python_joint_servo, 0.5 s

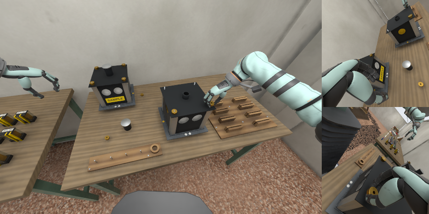R joints 65 59 -45 82 144 -102 -35, 509 -221 1009, 0 0 -100, -16 99 0, 15, tips 13 26 104, 18 53 105, 3 54 105. L joints 64 112 -55 104 144 -65 -10, 438 423 1122, 0 0 -100, -82 57 0, 36, tips 13 -15 105, 18 -63 106, 3 -64 105. Torso joints 268. Base. Head 2 42. Camera 128 3 1394, 67 2 -74, 3 -100 0
right.servo_j([1.127, 1.028, -0.778, 1.424, 2.508, -1.784, -0.605])
right.gripper.move(0.015)
right.move_thumb(0.013, 0.026, 0.104)
right.move_index(0.018, 0.053, 0.105)
right.move_middle(0.003, 0.054, 0.105)
left.servo_j([1.119, 1.948, -0.968, 1.811, 2.508, -1.128, -0.183])
left.gripper.move(0.036)
left.move_thumb(0.013, -0.015, 0.105)
left.move_index(0.018, -0.063, 0.106)
left.move_middle(0.003, -0.064, 0.105)
torso.move(0.268)
base.move(0.000, 0.000, 0.000)
head.move(0.033, 0.730)

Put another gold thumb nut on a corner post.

right.servo_j([0.991, 1.163, -0.744, 1.729, 2.052, -1.314, -0.089])
right.gripper.move(0.000)
right.move_thumb(0.014, 0.041, 0.099)
right.move_index(0.017, 0.045, 0.102)
right.move_middle(0.004, 0.047, 0.102)
left.servo_j([1.117, 1.945, -0.970, 1.809, 2.505, -1.126, -0.184])
torso.move(0.269)
head.move(0.035, 0.729)
